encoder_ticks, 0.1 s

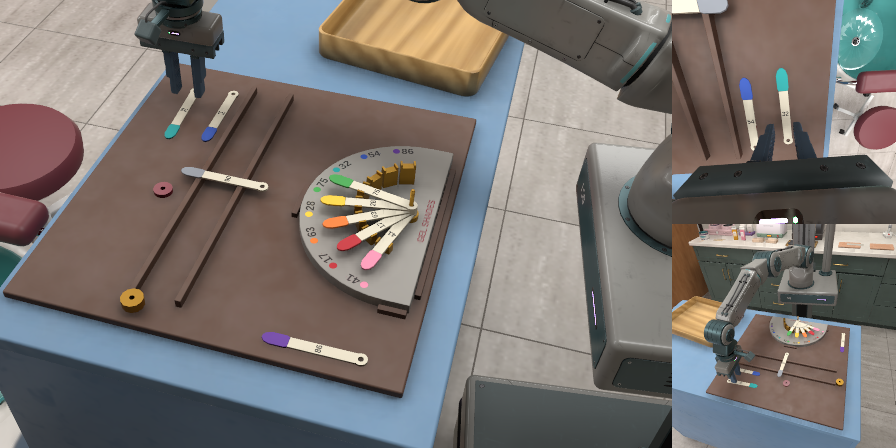R joints 18 69 9 38 -9 73 -96, 753 -188 930, 2 0 -100, 99 -10 2, 26. Torso joints 564. Camera 401 770 1657, 9 -69 -71, -99 -14 2
2254,2832,2155,2479,1945,2873,950,26,564

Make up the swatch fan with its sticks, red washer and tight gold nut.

2254,2833,2155,2479,1946,2872,951,26,564
